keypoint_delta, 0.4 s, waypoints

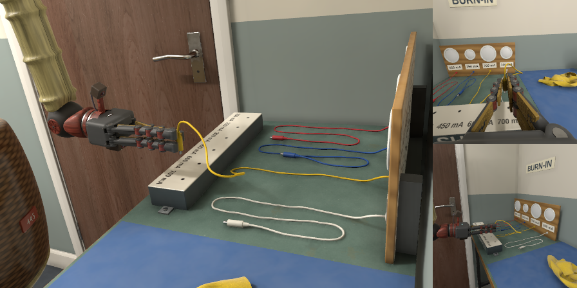R -121 281 726, 88 8 -47, -47 0 -88, 11. Base. Camera 411, -5 39 92, 99 12 0

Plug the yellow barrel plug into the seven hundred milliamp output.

R497537498496480491506479510 B500500500
